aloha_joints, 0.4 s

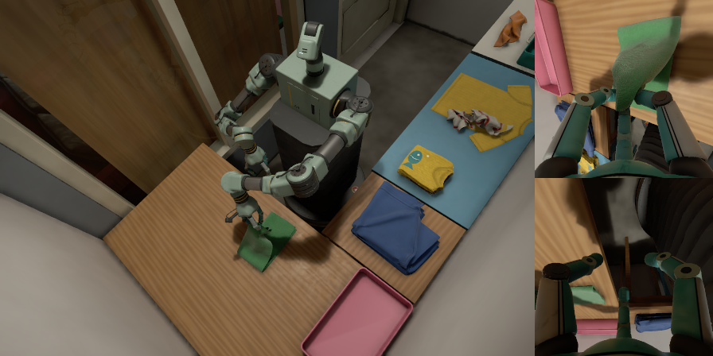R joints 43 28 -52 131 115 -138 -12, 354 -70 859, 3 26 -96, -82 55 13, 67, tips 0 -42 147, 36 21 147, -36 21 147. L joints 100 10 -113 80 -135 115 -31, 582 133 948, 17 48 -86, 52 -79 -33, 3, tips 0 10 147, 5 -9 143, -7 -3 147. Torso joints 359. Base. Camera 736 606 2204, -24 -41 -88, -67 73 -16
[1.747, 0.170, -1.971, 1.390, -2.351, 2.010, -0.532, 0.02, 0.000, 0.010, 0.147, 0.005, -0.009, 0.143, -0.007, -0.003, 0.147, 0.745, 0.484, -0.907, 2.295, 2.010, -2.400, -0.205, 0.47, 0.000, -0.042, 0.147, 0.036, 0.021, 0.147, -0.036, 0.021, 0.147, 0.359, 0.000, 0.000, 0.000]

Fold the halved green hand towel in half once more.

[1.752, 0.207, -1.905, 1.358, -2.358, 1.919, -0.540, 0.20, 0.000, -0.018, 0.128, -0.017, 0.010, 0.122, 0.026, 0.015, 0.116, 0.745, 0.484, -0.907, 2.295, 2.010, -2.400, -0.205, 0.47, 0.000, -0.042, 0.147, 0.036, 0.021, 0.147, -0.036, 0.021, 0.147, 0.359, 0.000, 0.000, 0.000]
